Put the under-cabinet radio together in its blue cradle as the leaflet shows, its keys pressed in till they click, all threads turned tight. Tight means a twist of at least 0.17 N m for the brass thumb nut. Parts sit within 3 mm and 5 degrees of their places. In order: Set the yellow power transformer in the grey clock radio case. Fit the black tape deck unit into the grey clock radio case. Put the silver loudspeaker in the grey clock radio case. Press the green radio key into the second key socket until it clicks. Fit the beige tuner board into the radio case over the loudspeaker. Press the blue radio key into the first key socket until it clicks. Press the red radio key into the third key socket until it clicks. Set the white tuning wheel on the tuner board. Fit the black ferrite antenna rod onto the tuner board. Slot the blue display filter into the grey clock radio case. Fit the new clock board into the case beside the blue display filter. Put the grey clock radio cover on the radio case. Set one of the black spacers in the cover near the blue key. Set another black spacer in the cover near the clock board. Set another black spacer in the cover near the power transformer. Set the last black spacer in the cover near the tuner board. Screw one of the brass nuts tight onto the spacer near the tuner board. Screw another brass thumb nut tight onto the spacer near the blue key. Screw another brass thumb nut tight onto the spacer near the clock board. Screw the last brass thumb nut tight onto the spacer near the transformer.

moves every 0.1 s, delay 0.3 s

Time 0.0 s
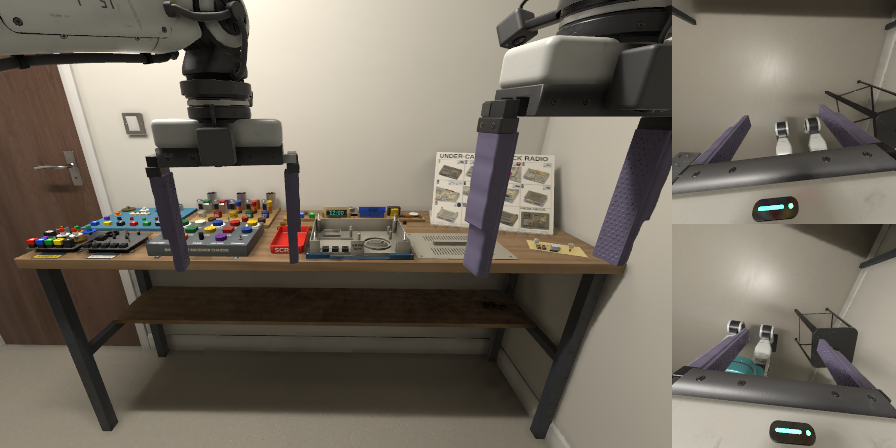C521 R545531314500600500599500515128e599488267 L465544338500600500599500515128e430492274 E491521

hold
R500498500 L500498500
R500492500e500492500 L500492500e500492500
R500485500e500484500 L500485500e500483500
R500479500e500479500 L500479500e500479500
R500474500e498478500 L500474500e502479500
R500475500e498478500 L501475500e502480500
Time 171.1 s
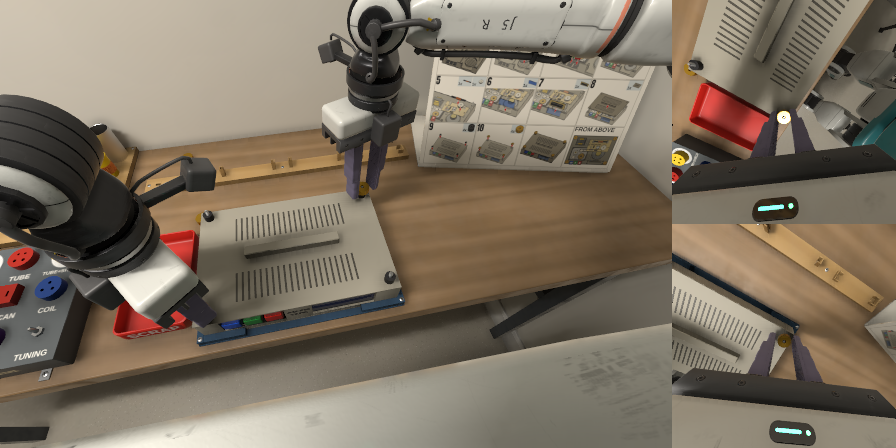C555 R508599341500600500574501567031e578525316 L450599286500600500566500424022e379515268 E490555

R500500499501500500469 L500499500500500500510
L500499500500500500509
R500500500
hold
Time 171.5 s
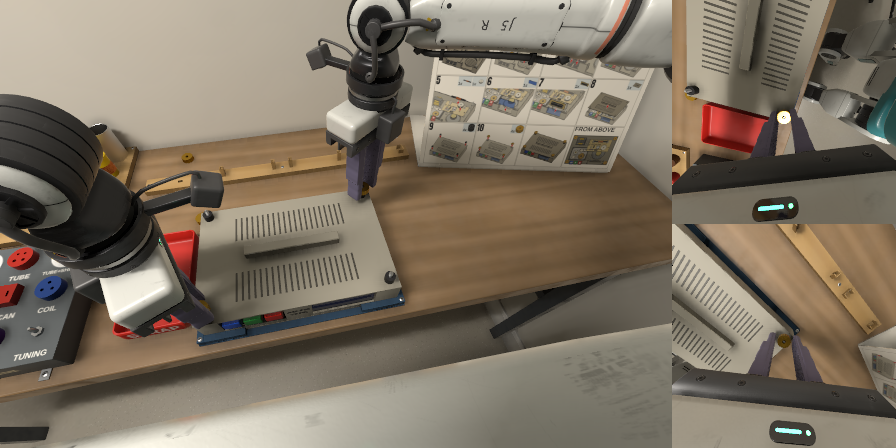C555 R508599341500600500568500574031e578525316 L450599286500600500559500419022e379515268 E490555

hold
hold
hold
hold
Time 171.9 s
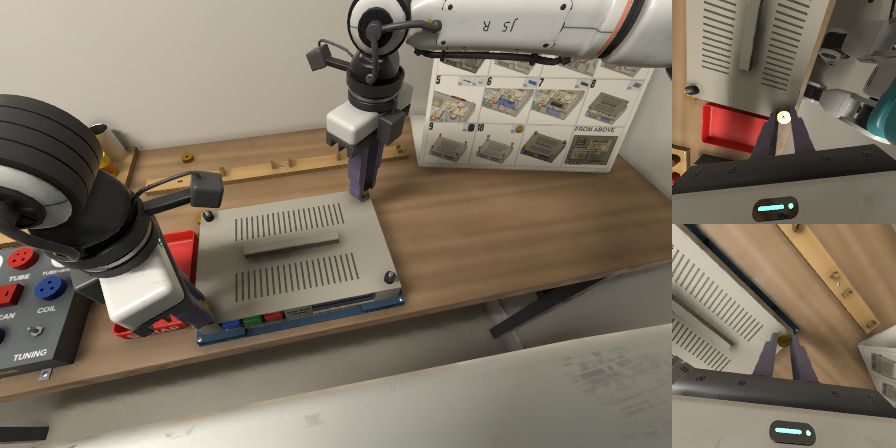C555 R508599341500600500568500574023e578525316 L450599286500600500559500419022e379515268 E490555

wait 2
R500500500499522500500 L500501499500478500500
R500500500499545500500 L500501499500457500500
R500500500500552500500e499495500 L500500500500450500500e500495499
R500500500500553500500 L500500500500449500500
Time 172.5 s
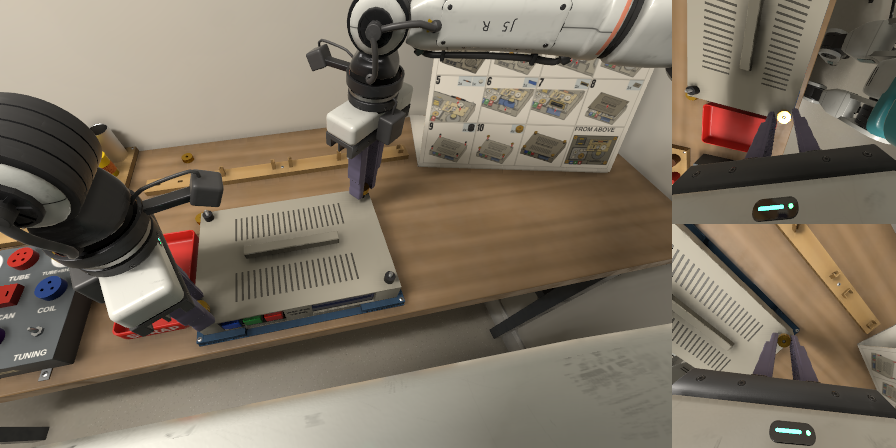C555 R508599341500600500577500564023e578525316 L450599286500600500569500428031e379515268 E490555

R500500500500553500500 L500500500500448500500e501494499
R500500500500553500500 L500500500500448500500
R500500500500553500500 L500499500500449500500
R500500500500553500500e499494499 L500500500500449499500e501494498
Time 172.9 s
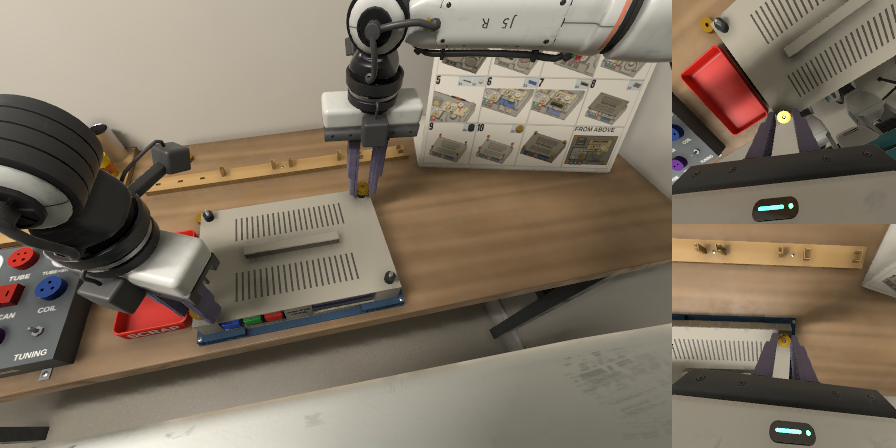C555 R508599341500600500599500489023e578524316 L450599286500600500600500497031e380513267 E490555

R500500500500553500500 L500500500500449500500
R500500500500552500500 L500500500500449500500
R500500500500552500500 L500500500500449500500
R500500500500553500500 L500500500500449500500e502494499
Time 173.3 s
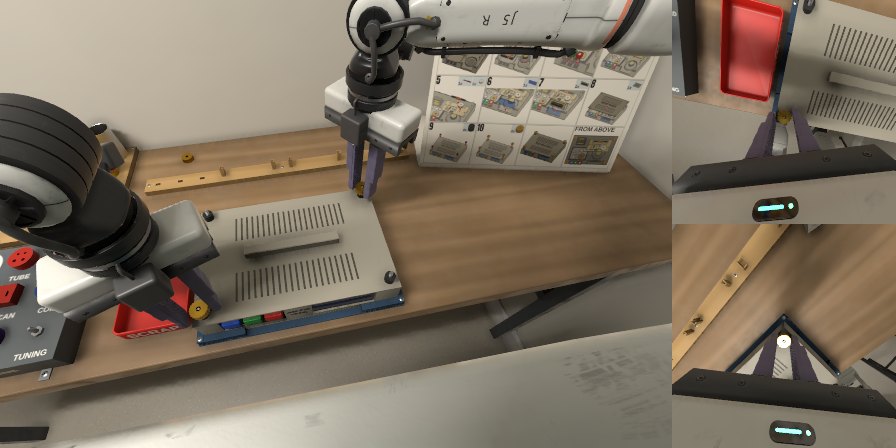C555 R508599341500600500568500427023e578522316 L450599286500600500579500561031e380511267 E490555

R500500500500553500500e499493499 L500500500500449500500
R500500499500553500500 L500500500501449500500
R500500499500553500500 L500500500500449500500
R500500499500553500500 L501500500500449500500e503494500
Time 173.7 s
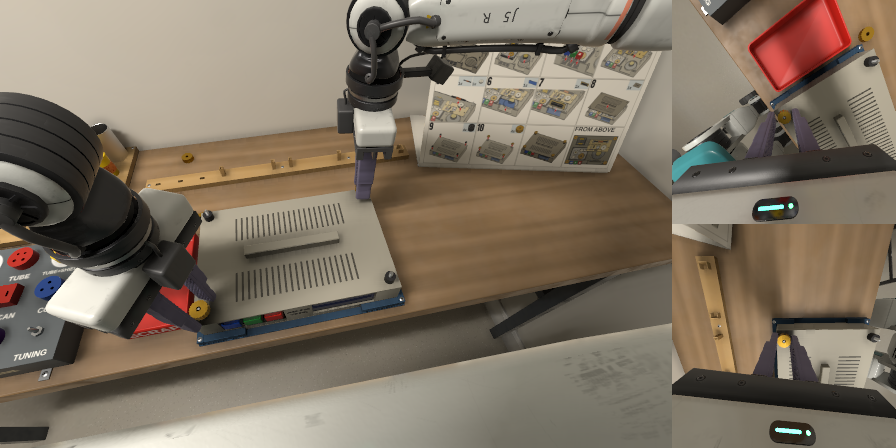C555 R508599341500600500494500400023e577521315 L450599286500600500513500599031e381509267 E490555

R500500499500552500500 L500500500500448500500
R500500499500552500500e498493499 L500500499500448500500
R500500499500553500500 L500500500500449500500
R500500499499554500500 L500499500501449500500e504491498
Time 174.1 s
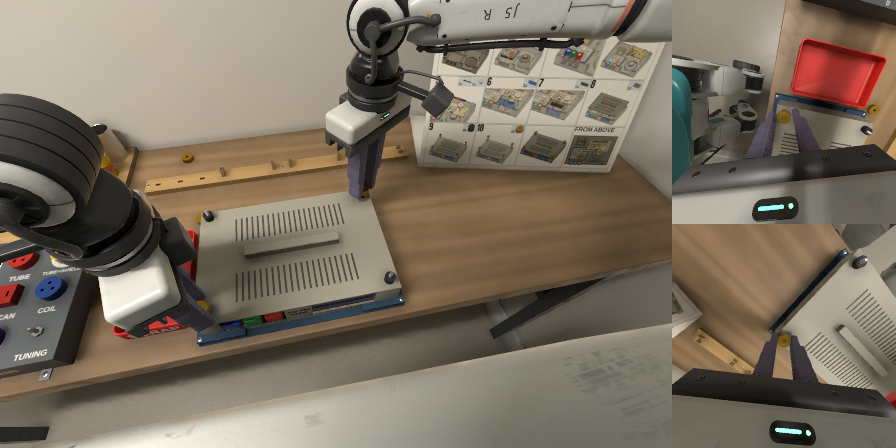C555 R508599341500600500418500443023e577518315 L450599286500600500431500573031e382506267 E490555

R500500499499554500500 L500499500501449500500
R500500500500551500500 L500500500500449500500
R500500501500532500500 L500501500500449500500e505492500
R500500500500511500500 L500500500500449500500
